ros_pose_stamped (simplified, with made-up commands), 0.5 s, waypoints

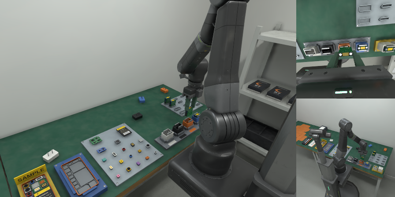R 314 -189 134, 0 0 -100, 0 -100 0, 44. Base. Camera -154 569 643, 63 -61 -48, -66 -74 6
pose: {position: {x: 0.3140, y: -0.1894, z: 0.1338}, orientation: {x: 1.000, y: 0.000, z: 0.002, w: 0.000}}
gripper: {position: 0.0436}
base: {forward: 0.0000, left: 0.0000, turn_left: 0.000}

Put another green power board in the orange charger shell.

pose: {position: {x: 0.3023, y: -0.1822, z: 0.1253}, orientation: {x: 1.000, y: 0.000, z: 0.001, w: -0.001}}
gripper: {position: 0.0336}
base: {forward: 0.0000, left: 0.0001, turn_left: 0.000}
